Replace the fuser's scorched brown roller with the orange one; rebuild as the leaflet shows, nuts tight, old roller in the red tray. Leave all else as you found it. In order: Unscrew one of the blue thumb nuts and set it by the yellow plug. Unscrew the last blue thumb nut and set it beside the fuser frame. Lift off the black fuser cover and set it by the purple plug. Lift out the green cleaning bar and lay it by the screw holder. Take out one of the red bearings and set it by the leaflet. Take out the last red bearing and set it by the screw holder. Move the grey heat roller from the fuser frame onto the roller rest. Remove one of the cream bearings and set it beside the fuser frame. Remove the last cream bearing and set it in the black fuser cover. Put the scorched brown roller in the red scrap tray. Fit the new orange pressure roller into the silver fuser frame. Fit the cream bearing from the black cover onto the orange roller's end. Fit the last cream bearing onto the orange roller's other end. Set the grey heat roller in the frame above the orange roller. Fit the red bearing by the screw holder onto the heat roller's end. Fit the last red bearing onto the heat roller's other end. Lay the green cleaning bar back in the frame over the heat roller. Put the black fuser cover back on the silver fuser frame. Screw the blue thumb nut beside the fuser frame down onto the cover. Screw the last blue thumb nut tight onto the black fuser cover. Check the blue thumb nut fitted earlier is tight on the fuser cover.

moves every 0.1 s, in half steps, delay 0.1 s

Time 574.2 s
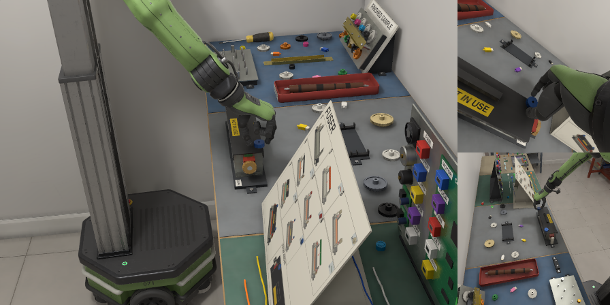C532 R507687558500600500600500508015t509526624i522568625m507544568r490540560e438585571

Rt490508500i509492500m500500502
Rt499510500i502491499r500500501
Rt508513499i495487497r500500501
Rt512515498i492485495m500500501
Rt513510499i494490497r500500501
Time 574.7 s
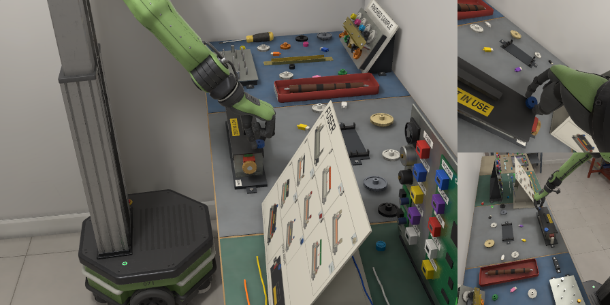C532 R507687558500600500600500508000t501535624i529556624m507544570r490540562e438585571

Ri494491496m500500501
Rt513510498i494491496r500500501
Rt514510497i494491495
Rt515511496i494490495
Rt517512496i494490495
Rt517513496i494489496m500500501
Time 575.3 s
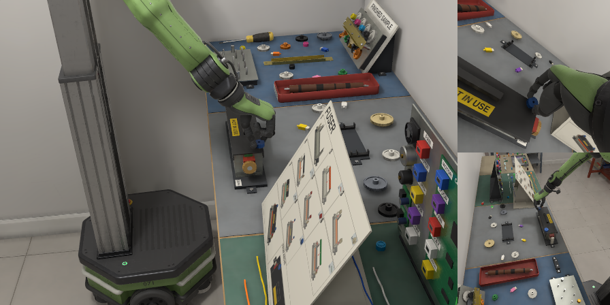C532 R507687559500600501600500508003t502533623i523559625m507544571r490540563e438585571

Rt518514496
hold
Rt514498501i497504500
Rt513495501i497507500
Rt509496500
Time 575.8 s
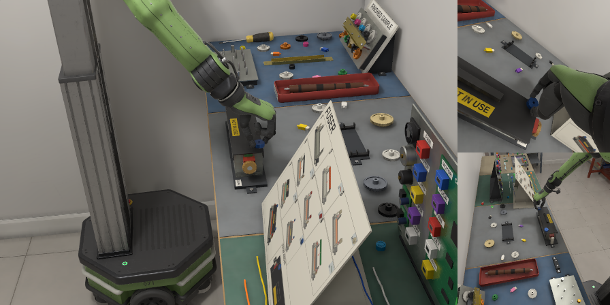C532 R507687559500600501600500509009t507529624i517562625m507544572r490540563e438585571

Rt498497500i502503500
Rt489501500i509499500
Rt484505500i514495500
Rt486508500i514493500
Rt495509499i506492499
